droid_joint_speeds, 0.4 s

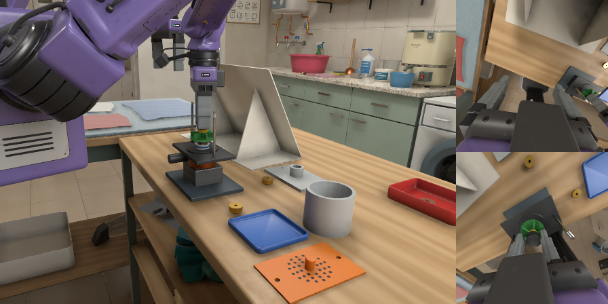R joints 139 35 52 119 -33 -83 120, 409 -117 155, 0 0 -100, -53 -85 0, 36. L joints 155 19 34 95 -3 -89 61, 490 146 259, 0 0 -100, 0 -100 0, 94. Torso joints 671. Base. Camera -65 -711 328, 65 69 -31, 74 -68 2

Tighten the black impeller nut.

[-0.34, 0.18, 0.36, 0.00, -0.14, -0.31, -1.48, 0.61, 0.00, 0.00, 0.00, 0.00, 0.00, 0.00, 0.00, 0.00, 0.001, 0.000, 0.000, 0.000]
